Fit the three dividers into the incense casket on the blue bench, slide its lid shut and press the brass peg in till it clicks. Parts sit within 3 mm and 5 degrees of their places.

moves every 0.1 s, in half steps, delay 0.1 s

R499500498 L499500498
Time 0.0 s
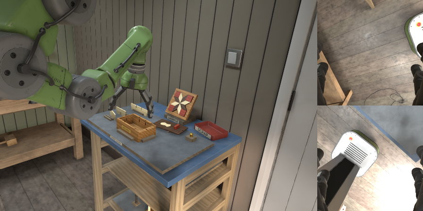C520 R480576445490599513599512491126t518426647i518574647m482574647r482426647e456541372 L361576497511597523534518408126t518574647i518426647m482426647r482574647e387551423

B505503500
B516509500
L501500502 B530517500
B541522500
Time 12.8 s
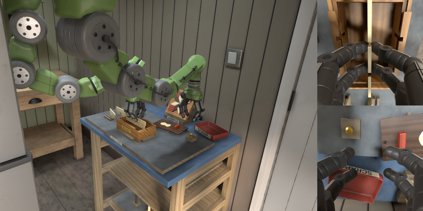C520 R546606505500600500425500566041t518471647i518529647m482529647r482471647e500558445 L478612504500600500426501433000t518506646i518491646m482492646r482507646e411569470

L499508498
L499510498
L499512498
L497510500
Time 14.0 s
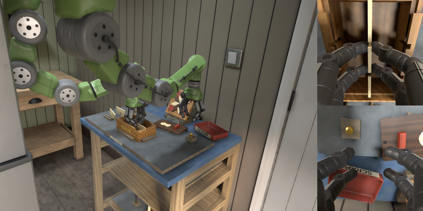C520 R546606505500600500425500566041t518471647i518529647m482529647r482471647e500558445 L478619505501600500426501433000t518507646i518492646m482492646r482507646e410572470

L499508498
hold
hold
hold
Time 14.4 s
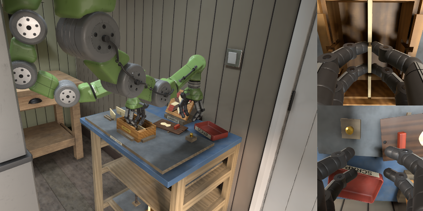C520 R546606505500600500425500566041t518471647i518529647m482529647r482471647e500558445 L478620504501600500426501433000t518507646i518492646m482492646r482507646e410573469

hold
hold
L497500500
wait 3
L497502500t500492496i500512494m500512494r500488494
Lt500501500i500501500m500501500r500499500
Li500499500m500499500r500501500
Lt500501500i500499500m500499500r500501500
Lt500502500i500498500m500498500r500502500
L499500498t500503500i500498500m500498500r500502500
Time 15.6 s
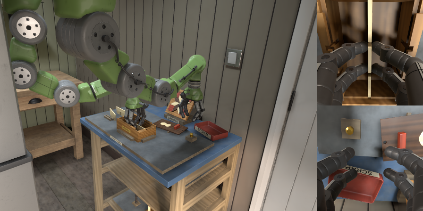C520 R546606505500600500425500566041t518471647i518529647m482529647r482471647e500558445 L478620505501600501426501433004t518509647i518489646m482490646r482509646e410573469

L499496498t500510500i500491500m500491500r500509500
L499488498t500512500i500488500m500489500r500512500
L499476498i500491500r500510500
L497462500
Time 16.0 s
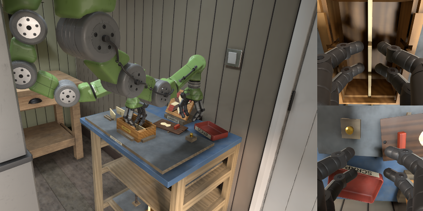C520 R546606505500600500425500566041t518471647i518529647m482529647r482471647e500558445 L478619505501600500426501433022t518519647i518481646m482482646r482518646e410572469

L490450510500504500500
L480448527500508500500
L461466553500510500500
L443486575500512500500
